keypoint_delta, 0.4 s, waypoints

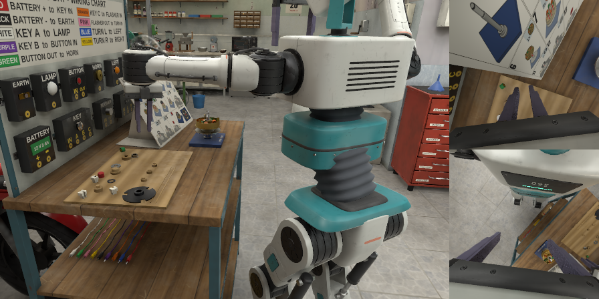R 230 42 1139, 0 100 0, -91 0 -42, 128. L -294 351 1127, -7 100 3, 92 5 38, 26. Base. Camera 1264, 0 36 93, 100 -1 0

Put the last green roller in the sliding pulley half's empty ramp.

R500500500 L445524467475495541491499502 B500500500
